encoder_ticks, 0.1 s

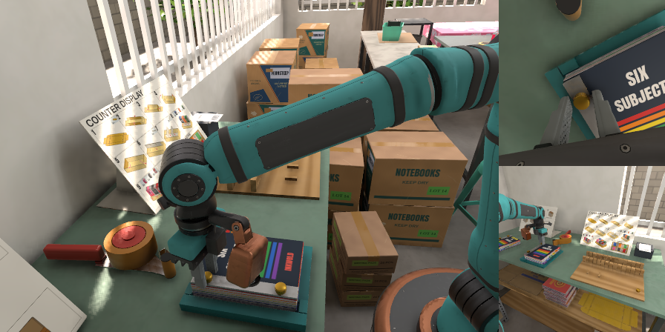R joints -3 8 97 0 74 -144, 734 39 889, 0 0 -100, -53 -85 0, 28. Base. Camera 669 472 1369, -5 -86 -51, -99 9 -5
2011,2143,3156,2049,2891,404,28,0,0,2048

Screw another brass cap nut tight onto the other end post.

2009,2142,3158,2046,2887,407,11,0,0,2048
